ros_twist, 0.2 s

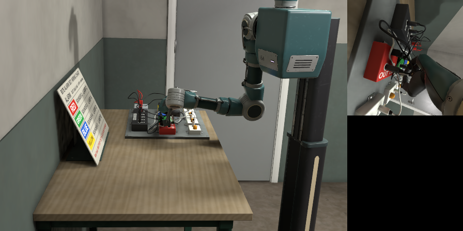R 297 -437 59, -62 -53 -58, 65 -76 0, 0, tips 16 37 105, 19 56 108, 7 45 62, -10 43 56, -22 42 51. Base. Camera 774 1261 591, -26 -92 -29, -97 26 3

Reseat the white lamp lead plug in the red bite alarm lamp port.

twist: {linear: {x: 0.050, y: 0.046, z: 0.009}, angular: {x: 0.00, y: 0.00, z: 0.00}}
gripper: {position: 0.000}
thumb: {thumb_x: 0.000, thumb_y: 0.000, thumb_z: 0.000}
index: {index_x: 0.000, index_y: 0.000, index_z: 0.000}
middle: {middle_x: 0.000, middle_y: 0.000, middle_z: 0.000}
ring: {ring_x: 0.000, ring_y: 0.000, ring_z: 0.000}
little: {little_x: 0.000, little_y: 0.000, little_z: 0.000}
cmd_vel: {linear: {x: 0.000, y: 0.000}, angular: {z: 0.00}}
